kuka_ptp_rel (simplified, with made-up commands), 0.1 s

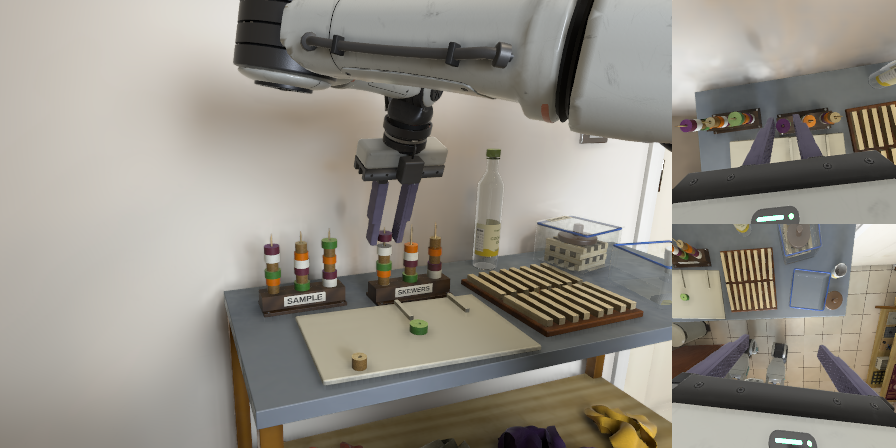R joints 126 31 -99 96 -59 97 -116, 422 -127 299, 0 0 -100, 0 -100 0, 128. L joints 100 47 -105 90 80 -71 55, 597 294 115, 34 7 -94, 18 -98 -1, 34. Torso joints 286. Base. Camera -153 477 343, 96 -13 -26, -14 -99 -1

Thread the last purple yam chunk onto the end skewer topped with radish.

L: PTP_REL {A1 0.22, A2 -0.34, A3 0.21, A4 -0.64, A5 0.69, A6 -0.72, A7 -0.59}
